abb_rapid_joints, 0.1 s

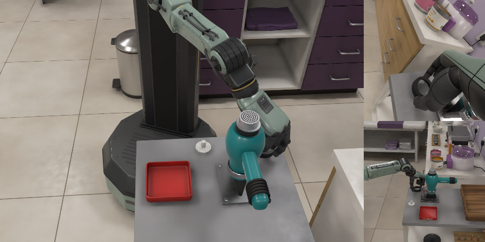R joints -47 15 78 15 -59 -26, 436 474 33, 0 0 -100, 36 93 0, 34, tips 19 20 149, 19 92 150, 8 54 76, -13 52 68. Torso joints 753. Base. Camera 1144 485 747, -69 -23 -68, -32 95 0
MoveAbsJ [-46.9,14.9,77.7,15.3,-58.8,-26.0], vmax, fine, tool0;
g_MoveTo 33.7;
Set_thumb [19.2,20.0,148.6];
Set_index [18.9,91.9,149.8];
Set_middle [8.1,53.8,76.0];
Set_ring [-13.4,51.9,67.8];
Set_torso [753.2];
Set_base [0.0,0.0,0.0];

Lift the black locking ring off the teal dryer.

MoveAbsJ [-46.9,15.0,76.2,15.5,-57.4,-26.4], vmax, fine, tool0;
g_MoveTo 19.3;
Set_thumb [19.7,33.6,146.7];
Set_index [20.5,78.3,147.9];
Set_middle [8.1,53.6,76.3];
Set_ring [-13.4,52.0,67.9];
